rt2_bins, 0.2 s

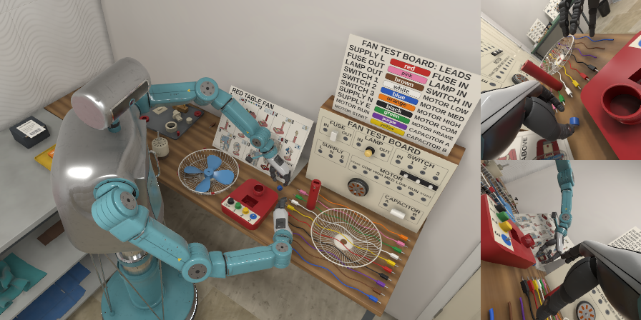R 594 -94 92, 40 59 -70, 1 76 65, 96, tips 15 -12 123, 21 106 124, 4 106 125. L 631 111 55, 8 5 -100, -72 69 -2, 18, tips 15 -24 124, 15 -70 125, 6 -43 74. Base. Camera 265 -932 1281, 13 69 -71, 99 -16 2

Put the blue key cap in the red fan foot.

0 128 128 128 128 128 128 0 128 128 128 128 128 128 128 128 128 128 130 128 110 130 151 208 128 128 128 128 128 128 128 128 128 128 128 128
